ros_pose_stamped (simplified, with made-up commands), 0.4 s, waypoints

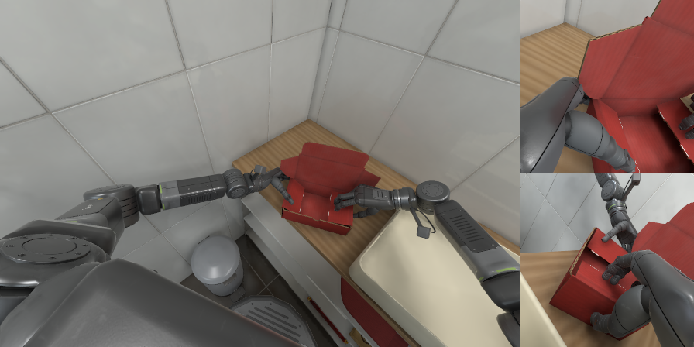R 478 -109 854, -3 39 -92, -7 92 39, 52, tips 15 16 124, 24 82 125, 6 84 125, -10 40 66, -22 39 59. L 496 79 859, 6 -84 -54, -100 -8 2, 96, tips 21 10 123, 21 -98 126, 4 -106 125, -12 -107 122, -28 -105 102. Base. Head 22 50. Camera 65 29 1449, 59 24 -77, 38 -93 0
right_pose: {position: {x: 0.4780, y: -0.1094, z: 0.8538}, orientation: {x: 0.040, y: -0.979, z: -0.200, w: 0.008}}
right_gripper: {position: 0.0520}
right_thumb: {thumb_x: 0.0152, thumb_y: 0.0160, thumb_z: 0.1242}
right_index: {index_x: 0.0236, index_y: 0.0823, index_z: 0.1254}
right_middle: {middle_x: 0.0061, middle_y: 0.0837, middle_z: 0.1251}
right_ring: {ring_x: -0.0098, ring_y: 0.0402, ring_z: 0.0658}
right_little: {little_x: -0.0217, little_y: 0.0392, little_z: 0.0593}
left_pose: {position: {x: 0.4955, y: 0.0793, z: 0.8587}, orientation: {x: 0.649, y: -0.591, z: 0.348, w: 0.329}}
left_gripper: {position: 0.0960}
left_thumb: {thumb_x: 0.0206, thumb_y: 0.0100, thumb_z: 0.1228}
left_index: {index_x: 0.0208, index_y: -0.0983, index_z: 0.1263}
left_middle: {middle_x: 0.0038, middle_y: -0.1063, middle_z: 0.1251}
left_ring: {ring_x: -0.0120, ring_y: -0.1066, ring_z: 0.1219}
left_little: {little_x: -0.0282, little_y: -0.1045, little_z: 0.1021}
base: {forward: 0.0000, left: 0.0000, turn_left: 0.000}
head: {pan: 0.385, tilt: 0.874}

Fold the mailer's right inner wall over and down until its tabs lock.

right_pose: {position: {x: 0.4763, y: -0.1104, z: 0.8496}, orientation: {x: 0.036, y: -0.988, z: -0.150, w: 0.008}}
right_gripper: {position: 0.0476}
right_thumb: {thumb_x: 0.0152, thumb_y: 0.0200, thumb_z: 0.1242}
right_index: {index_x: 0.0246, index_y: 0.0822, index_z: 0.1254}
right_ring: {ring_x: -0.0099, ring_y: 0.0403, ring_z: 0.0659}
right_little: {little_x: -0.0215, little_y: 0.0391, little_z: 0.0594}
left_pose: {position: {x: 0.4964, y: 0.0811, z: 0.8543}, orientation: {x: 0.650, y: -0.594, z: 0.346, w: 0.324}}
left_gripper: {position: 0.0936}
left_thumb: {thumb_x: 0.0140, thumb_y: 0.0081, thumb_z: 0.1229}
left_index: {index_x: 0.0208, index_y: -0.0965, index_z: 0.1270}
left_middle: {middle_x: 0.0037, middle_y: -0.1056, middle_z: 0.1250}
left_little: {little_x: -0.0281, little_y: -0.1047, little_z: 0.1023}
base: {forward: -0.0001, left: 0.0000, turn_left: 0.000}
head: {pan: 0.387, tilt: 0.874}
